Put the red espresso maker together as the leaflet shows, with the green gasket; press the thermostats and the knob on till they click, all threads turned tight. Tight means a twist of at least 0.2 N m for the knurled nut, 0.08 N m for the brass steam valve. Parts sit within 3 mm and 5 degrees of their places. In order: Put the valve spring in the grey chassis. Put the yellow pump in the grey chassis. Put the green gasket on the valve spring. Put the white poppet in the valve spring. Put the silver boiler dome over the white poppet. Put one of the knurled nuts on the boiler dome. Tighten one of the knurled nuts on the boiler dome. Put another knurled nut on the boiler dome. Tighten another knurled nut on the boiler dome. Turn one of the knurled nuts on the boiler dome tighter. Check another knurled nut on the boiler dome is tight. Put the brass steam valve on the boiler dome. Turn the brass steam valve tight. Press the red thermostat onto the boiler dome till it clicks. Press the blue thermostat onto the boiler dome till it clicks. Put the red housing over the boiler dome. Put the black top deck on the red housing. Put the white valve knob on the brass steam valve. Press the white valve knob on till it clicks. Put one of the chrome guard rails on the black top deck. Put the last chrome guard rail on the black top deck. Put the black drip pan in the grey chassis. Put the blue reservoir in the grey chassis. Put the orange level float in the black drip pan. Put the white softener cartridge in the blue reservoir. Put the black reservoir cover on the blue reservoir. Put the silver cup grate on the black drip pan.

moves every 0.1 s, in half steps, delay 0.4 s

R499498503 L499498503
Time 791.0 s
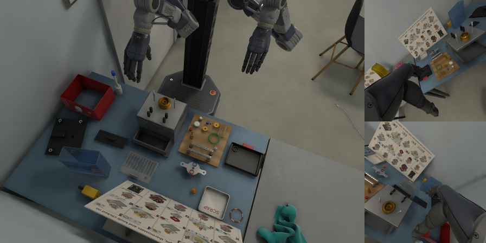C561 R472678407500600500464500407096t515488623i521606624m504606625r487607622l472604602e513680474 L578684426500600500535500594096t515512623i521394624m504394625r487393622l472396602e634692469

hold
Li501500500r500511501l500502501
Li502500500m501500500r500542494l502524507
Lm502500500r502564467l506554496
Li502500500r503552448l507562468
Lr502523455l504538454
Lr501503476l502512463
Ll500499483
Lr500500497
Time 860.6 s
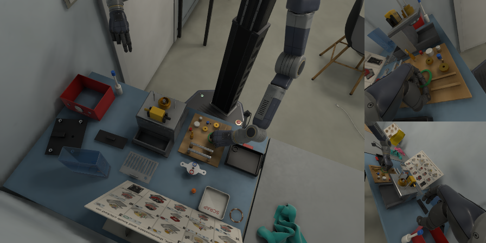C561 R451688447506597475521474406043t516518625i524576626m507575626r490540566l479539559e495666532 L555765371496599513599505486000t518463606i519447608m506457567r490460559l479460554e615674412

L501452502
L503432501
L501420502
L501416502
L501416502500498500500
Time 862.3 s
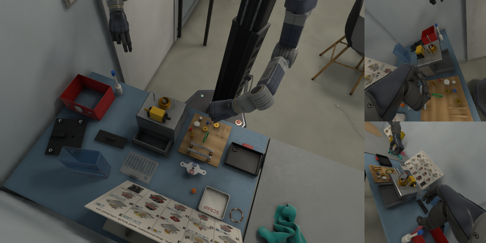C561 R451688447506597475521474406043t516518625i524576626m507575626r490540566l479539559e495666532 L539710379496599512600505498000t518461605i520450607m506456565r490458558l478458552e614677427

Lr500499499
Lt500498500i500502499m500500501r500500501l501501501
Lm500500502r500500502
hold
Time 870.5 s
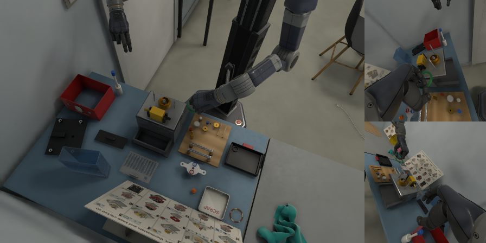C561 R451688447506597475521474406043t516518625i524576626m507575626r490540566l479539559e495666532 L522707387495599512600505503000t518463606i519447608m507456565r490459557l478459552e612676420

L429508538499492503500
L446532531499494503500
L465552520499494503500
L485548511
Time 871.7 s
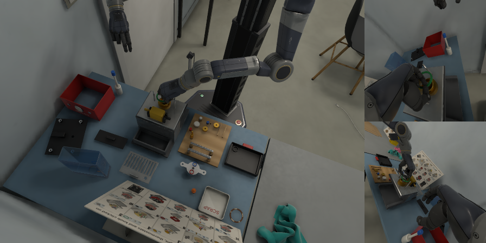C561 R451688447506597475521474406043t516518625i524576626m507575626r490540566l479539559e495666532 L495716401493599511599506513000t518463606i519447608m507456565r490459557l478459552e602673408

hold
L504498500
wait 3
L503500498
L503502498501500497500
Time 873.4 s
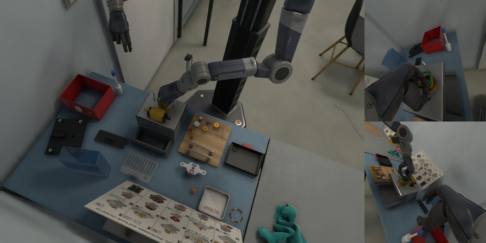C561 R451688447506597475521474406043t516518625i524576626m507575626r490540566l479539559e495666532 L496719399500599511599498513000t518463606i519447608m507456565r490459557l478459552e599672405

L505508502
L505506502499500503500
hold
hold
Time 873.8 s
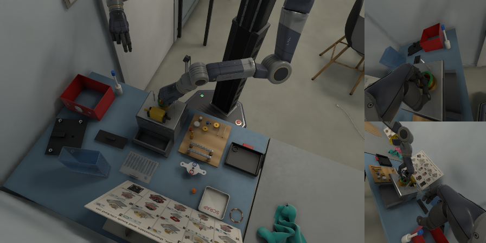C561 R451688447506597475521474406043t516518625i524576626m507575626r490540566l479539559e495666532 L496721399502599511599496513000t518463606i519447608m507456565r490459557l478459552e598672404

hold
hold
hold
hold
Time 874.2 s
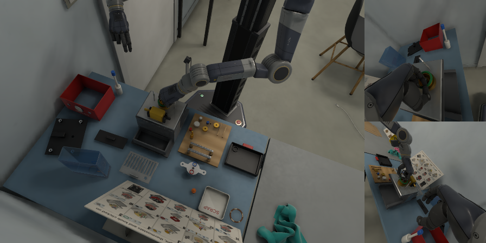C561 R451688447506597475521474406043t516518625i524576626m507575626r490540566l479539559e495666532 L496722399501599511599497513000t518463606i519447608m507456565r490459557l478459552e599672405

Lt500498500i500502499
Lt500501500i500501500
Lt500502500i500498500
Lt500503500i500497500
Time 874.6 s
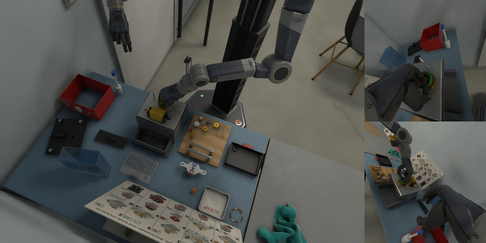C561 R451688447506597475521474406043t516518625i524576626m507575626r490540566l479539559e495666532 L496722399501599511599497513000t518463606i519447608m507456565r490459557l478459552e599672405

Lt500504500i500495500
Li499495500
L503500501t500501500i499495501
hold
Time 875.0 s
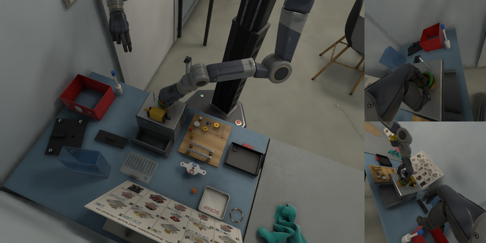C561 R451688447506597475521474406043t516518625i524576626m507575626r490540566l479539559e495666532 L496722399501599511599497513000t518465606i519446607m507456565r490459557l478459552e599672405

L503494501i500497501
L503484501
L502476499i500497500m500500502r500500502l500501501e500496488
L503474498i499499500m500501505r500500503l500501504e499494487
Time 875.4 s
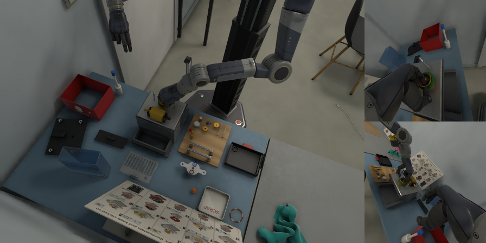C561 R451688447506597475521474406043t516518625i524576626m507575626r490540566l479539559e495666532 L496722399501599511599497513003t518467606i519442607m507456565r490459557l478459552e599672405

L503480501m500500506r500501503l500501503
Lm500500506r500500502
Lm499500504r500500502l500500502
Lr500500502
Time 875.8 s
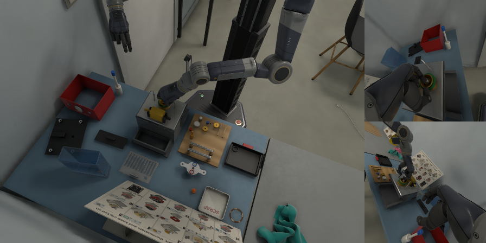C561 R451688447506597475521474406043t516518625i524576626m507575626r490540566l479539559e495666532 L497718399501599511599497513004t518467606i518438608m507457568r490459560l478460554e599672404

Lm500500502r500500502
L503490501r500500502l501500502
L504474500t500500501r500500502
L504466500r500500502
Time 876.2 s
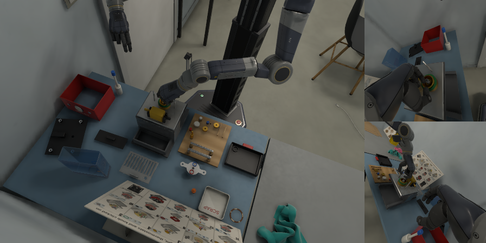C561 R451688447506597475521474406043t516518625i524576626m507575626r490540566l479539559e495666532 L496717399501599511599497513004t518467606i518439608m506457573r490459562l478460556e599671403

L503466501r500500502l500500501
L503476501
Lr500501501l500501501
L503498501
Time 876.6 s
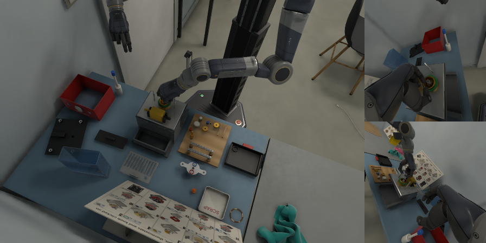C561 R451688447506597475521474406043t516518625i524576626m507575626r490540566l479539559e495666532 L497712399501599511599497513004t518467607i518439608m507457574r490459565l478460558e599671403

hold
Ll501500500
Lt500501501i500499502m500500501
Lt500508509i499490511m499499512
Lt500521517i501475517m498487534
Lt501534516i504463514m498461547
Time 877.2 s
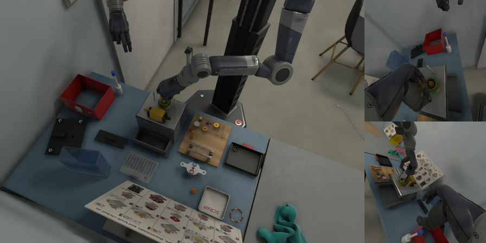C561 R451688447506597475521474406043t516518625i524576626m507575626r490540566l479539559e495666532 L497710399501599511599497513004t518467607i518439608m507457574r490460566l479461560e599671402

Lt499534508i504469505m500442537
Lt498524500i505484499m502456518
Lt497513498i503493498m502472502
Lm501488499
Lm500493499
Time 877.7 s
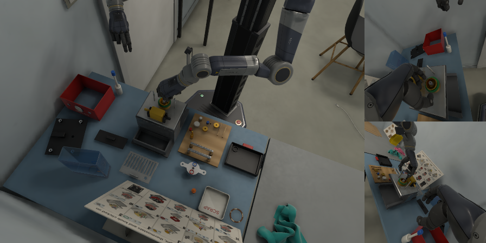C561 R451688447506597475521474406043t516518625i524576626m507575626r490540566l479539559e495666532 L497710399501599511599497513073t518499625i520401626m504423623r490460566l479461559e599671402

hold
Le500494488
Le503486473
L502498499e504482463
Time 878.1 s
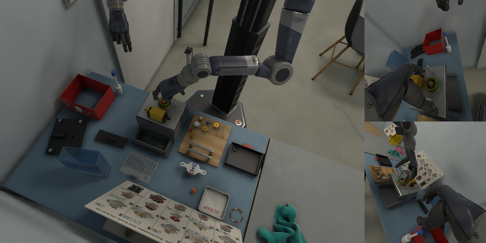C561 R451688447506597475521474406043t516518625i524576626m507575626r490540566l479539559e495666532 L497710399501599511599497513096t515512623i523394624m506395625r490460566l479461559e599671402

Le503478461
hold
Le501492490
hold
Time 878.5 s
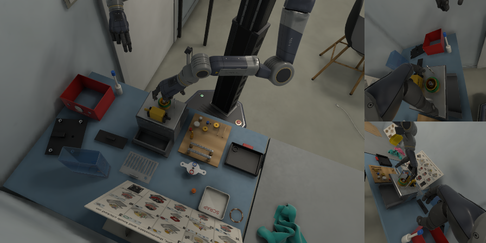C561 R451688447506597475521474406043t516518625i524576626m507575626r490540566l479539559e495666532 L497710399501599511599497513096t515512623i523394624m506394625r490460566l479461559e599668397

hold
hold
hold
L510472501498504501500t500488501i500511501m500508500
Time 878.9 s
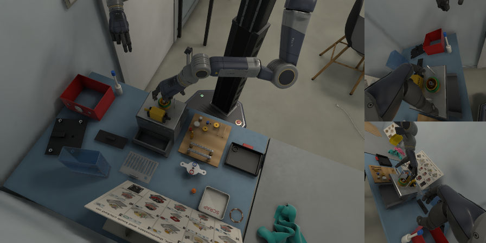C561 R451688447506597475521474406043t516518625i524576626m507575626r490540566l479539559e495666532 L496710399501599511599497513096t515512623i523394624m506394625r490460566l479461559e600666394

L523446501499508503500t500484501i500516501m500513500
L556446501498514504500t500485501i500514501m500513500e544500496
L588460501495520503500t500488500i501512500m500512500
L605474498495524503500t500486500i501512500m500512500
